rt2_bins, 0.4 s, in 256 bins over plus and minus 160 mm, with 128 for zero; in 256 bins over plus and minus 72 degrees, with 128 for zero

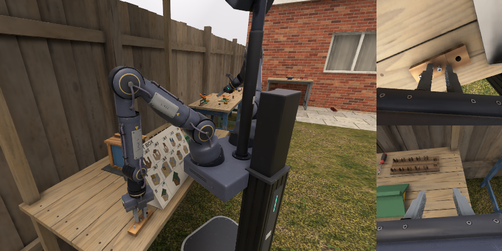R 515 -431 368, 70 33 -64, 43 -90 0, 50. L 96 477 38, 0 0 -100, -4 -100 0, 22. Base. Camera -451 668 641, 73 -59 -35, -62 -78 0

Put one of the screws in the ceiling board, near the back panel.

0 128 128 128 128 128 128 139 128 128 128 128 128 128 254 128 128 128
